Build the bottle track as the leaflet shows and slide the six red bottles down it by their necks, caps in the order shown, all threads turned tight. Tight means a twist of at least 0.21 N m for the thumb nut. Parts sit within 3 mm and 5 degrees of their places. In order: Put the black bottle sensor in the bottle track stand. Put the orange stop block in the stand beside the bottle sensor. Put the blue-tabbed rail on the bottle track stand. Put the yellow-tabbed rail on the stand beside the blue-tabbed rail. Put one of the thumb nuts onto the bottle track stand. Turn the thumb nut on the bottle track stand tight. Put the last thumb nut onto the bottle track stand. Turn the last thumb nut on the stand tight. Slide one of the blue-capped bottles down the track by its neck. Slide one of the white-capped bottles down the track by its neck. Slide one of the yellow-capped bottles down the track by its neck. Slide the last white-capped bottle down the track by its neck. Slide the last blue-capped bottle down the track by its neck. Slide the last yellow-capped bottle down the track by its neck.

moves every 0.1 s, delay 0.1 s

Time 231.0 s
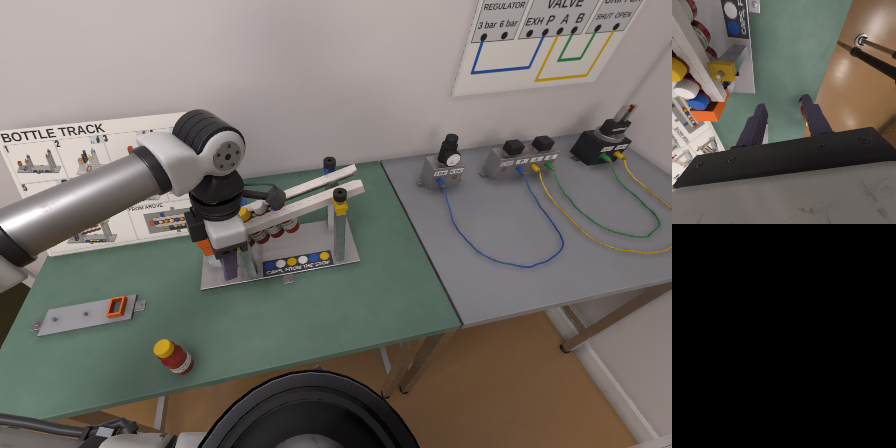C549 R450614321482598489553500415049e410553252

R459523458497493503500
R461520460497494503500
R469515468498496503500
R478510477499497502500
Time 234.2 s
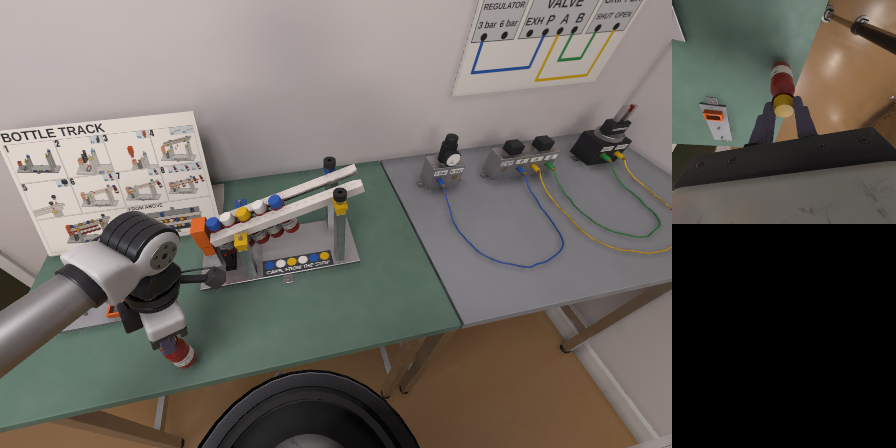C549 R429631297478596483562500422026e412561223

R554485529502507496500
R559484531503508496500
R559484532503508495500
R559485532503509494500
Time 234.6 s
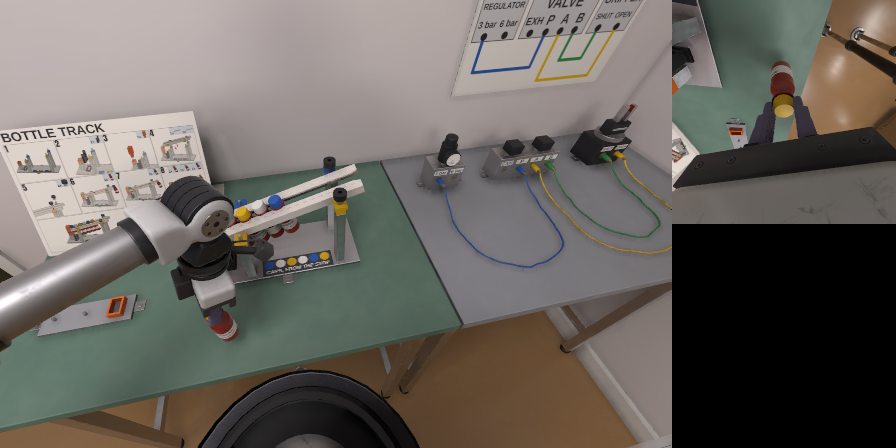C549 R450624308481597487554500416026e409558242

R560485532503509494500e507498563
R560484532503510494500e512498564
R560483532503510494500
R559483533503509494500
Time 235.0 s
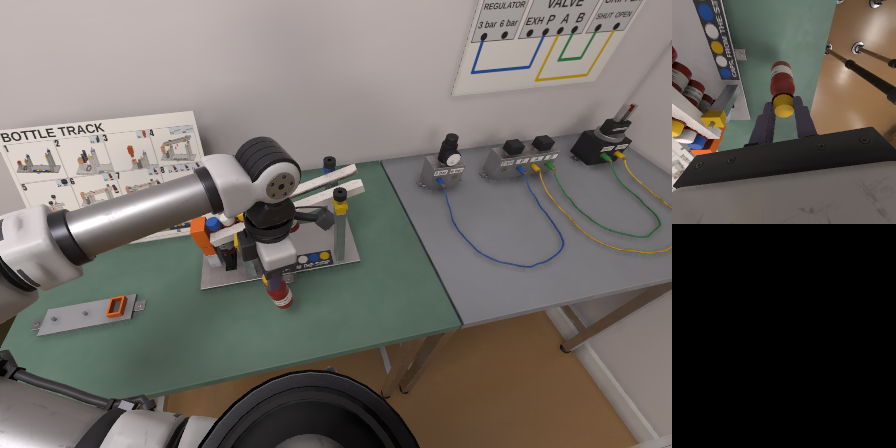C549 R477617323488599494541500409026e414556275

R558483533502509494500
R557483534502509494500
R556482536502508495500
R554481538502507495500
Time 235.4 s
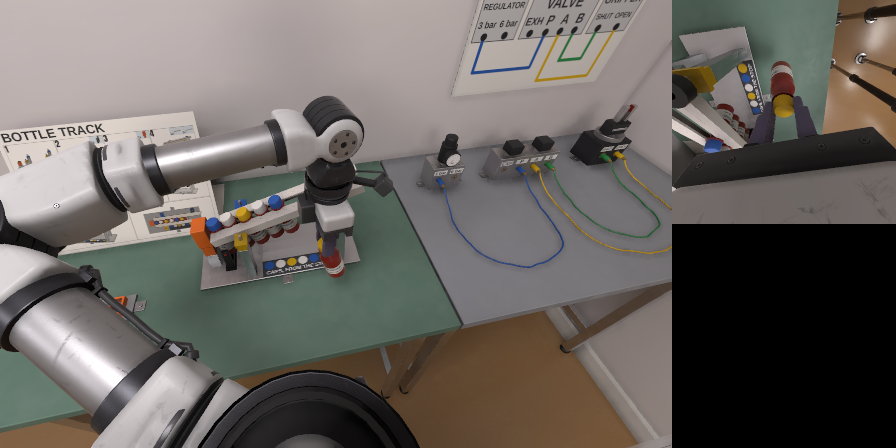C549 R498611335494600497531499405026e423554293

R550481541501507496500
R542481547501505497500
R532482552501502498500
R513486554
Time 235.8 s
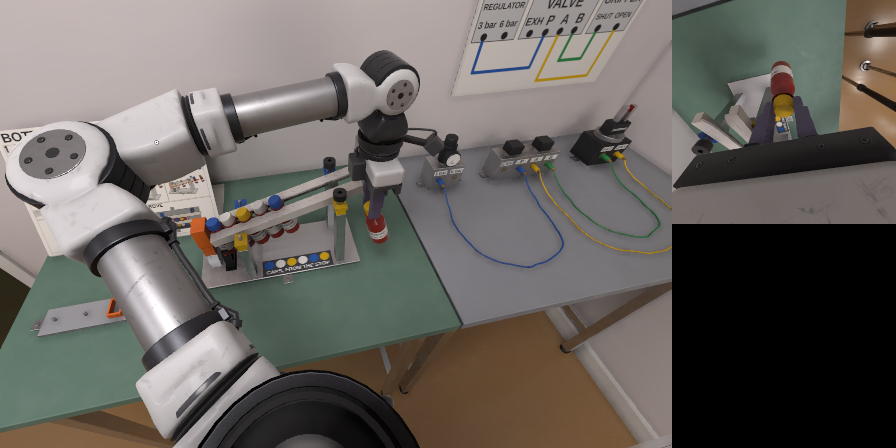C549 R518603352499600499522499402026e439551311

R496490552
R485494542
R483498529
R487500516
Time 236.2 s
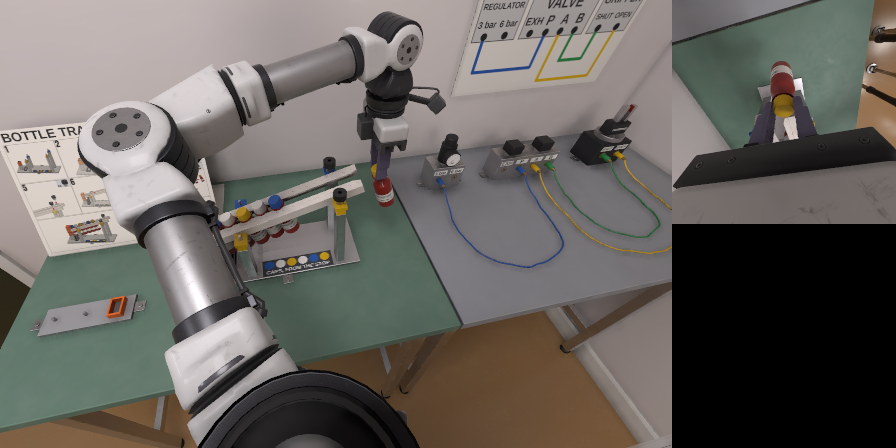C549 R520599372500600499522499402026e448551319

hold
hold
hold
R494501498
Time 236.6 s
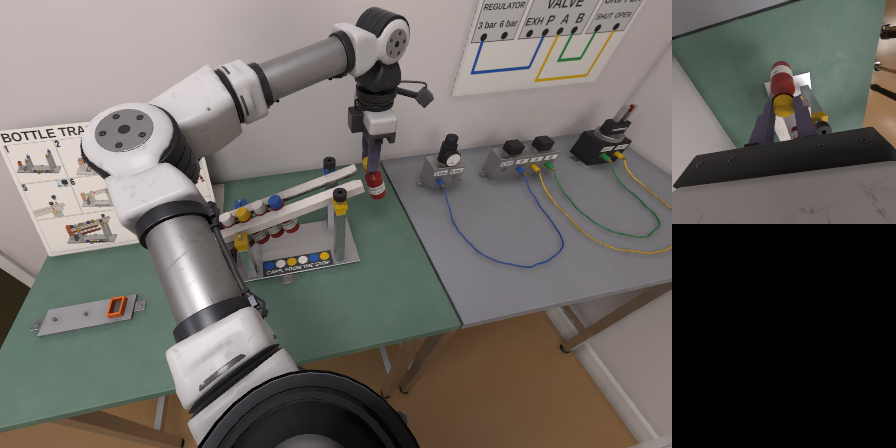C549 R517599376500600500522500402026e448552319

R488503496
R484504496
R484504496
R484505497
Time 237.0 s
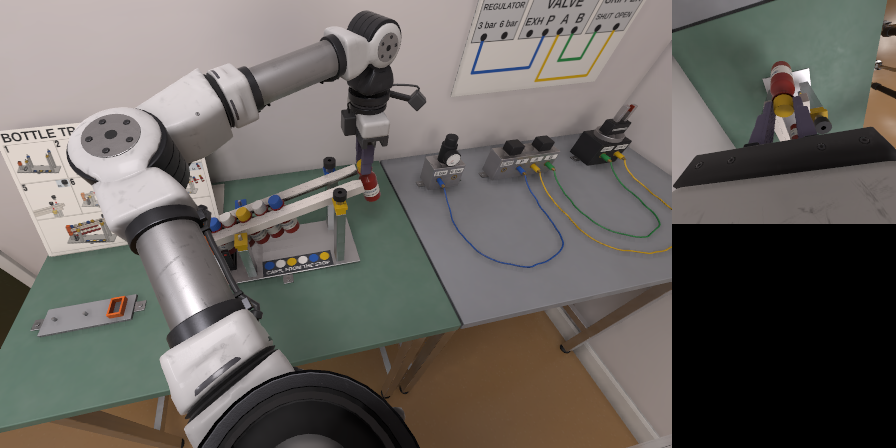C549 R513600375500600500522500402026e445552317

R486505497
R488505497
R491505498500501500511
R494503499
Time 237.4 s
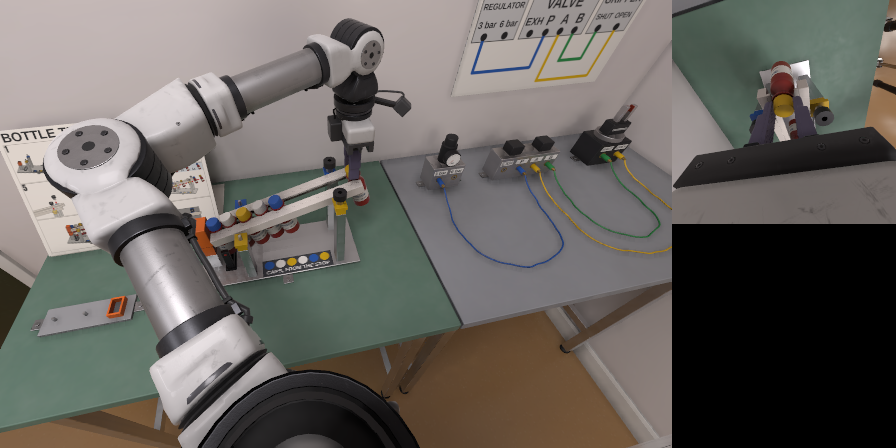C549 R507602373500600500522500402026e441554314

hold
R500500500
hold
hold
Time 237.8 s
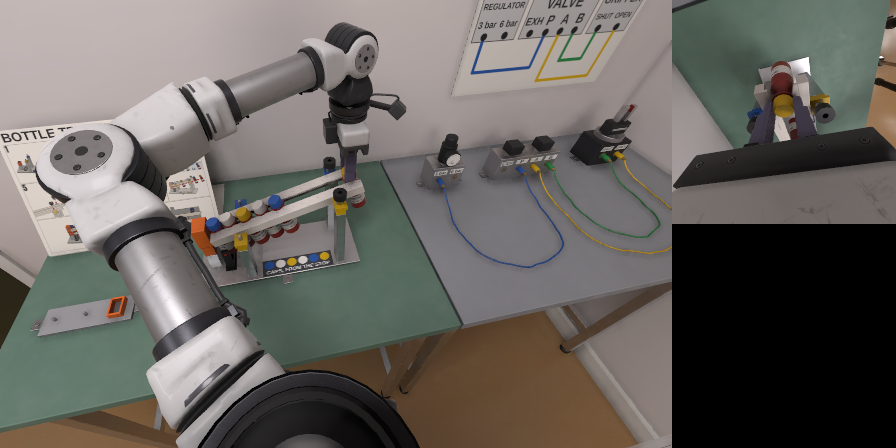C549 R505603373500600500521500402026e439554313

hold
hold
hold
hold
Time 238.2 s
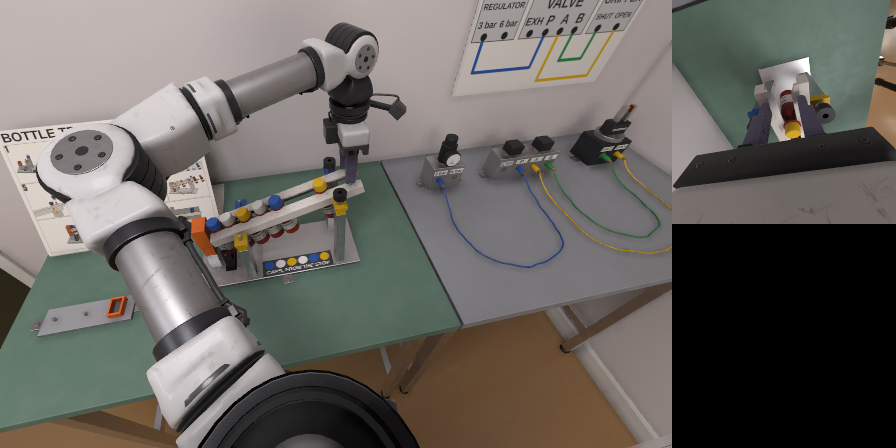C549 R506603373500600500521500402037e440554313

hold
R501489500
R502478500500500500530
R507466501
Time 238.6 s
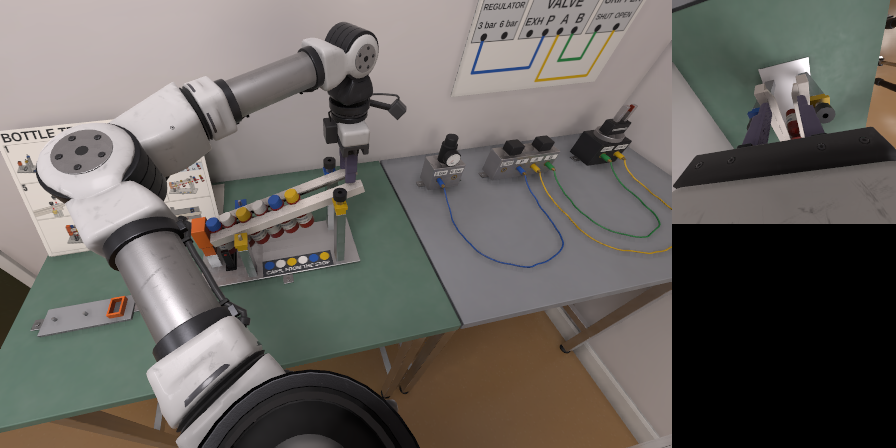C549 R506602373500600500521500402037e440553313

R511462502500500500540
R512466503500500500540
R509476502500500500540
R504487501500500500526
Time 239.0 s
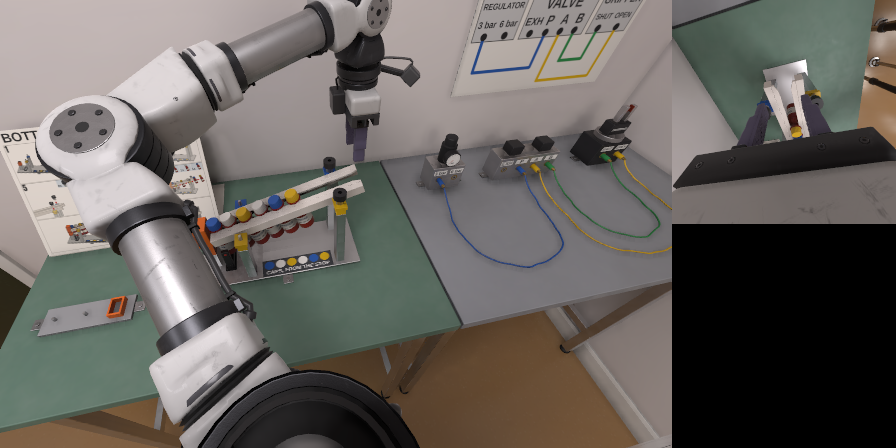C549 R509587374500600500521500402054e445547314

hold
R500500500
hold
hold
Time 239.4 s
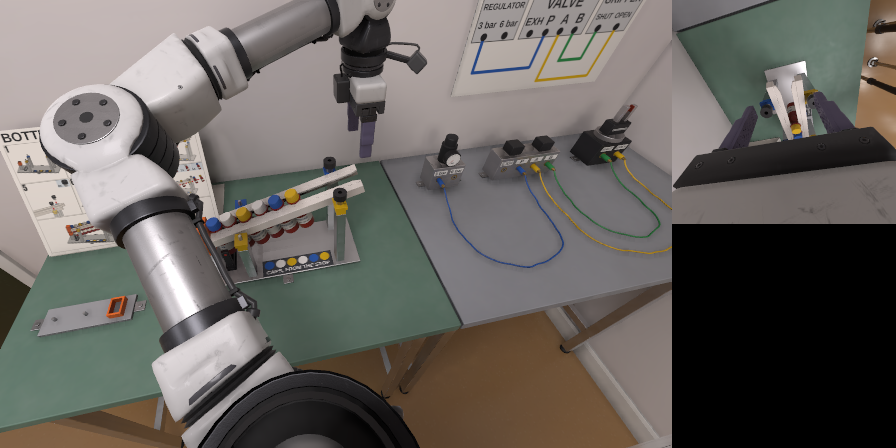C549 R510584374500600500521500402080e446545315

R500500500
hold
hold
hold
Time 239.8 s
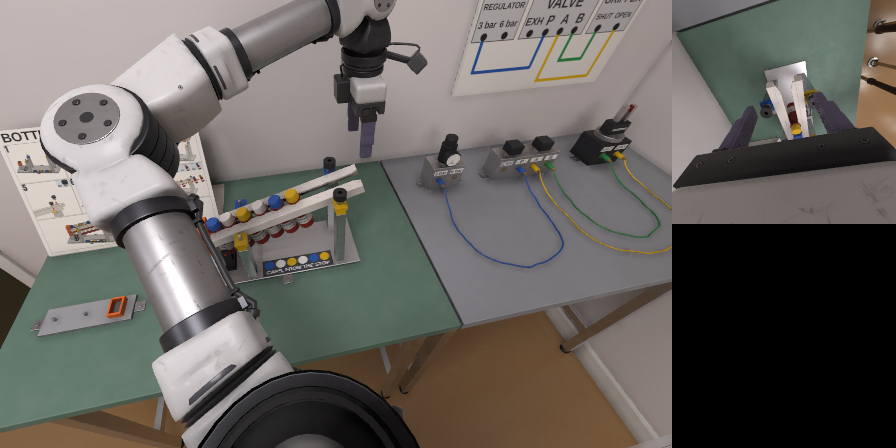C549 R510584374500600500521500402080e446545315

hold
hold
hold
hold
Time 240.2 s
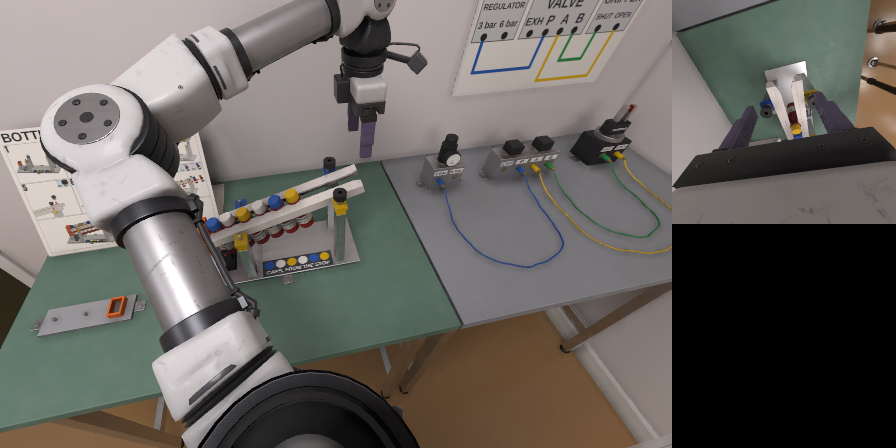C549 R510584374500600500521500402080e446545315

done
